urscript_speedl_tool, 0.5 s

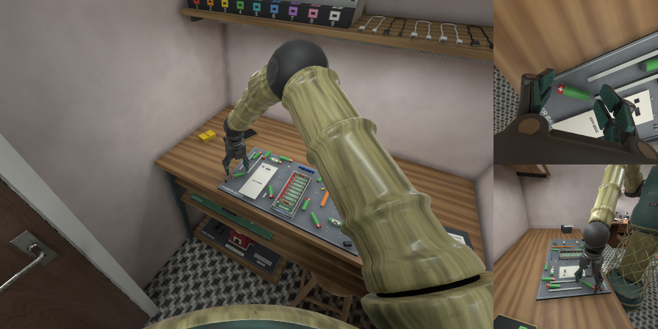R -48 743 758, 0 100 0, 95 0 32, 78. Base. Camera 796, 0 69 72, 100 0 0

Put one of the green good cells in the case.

speedl(in_tool([-0.001, -0.002, 0.023, 0.00, 0.00, 0.00]), a=5)
rq_move(76)
set_base([0.000, 0.000, 0.000])
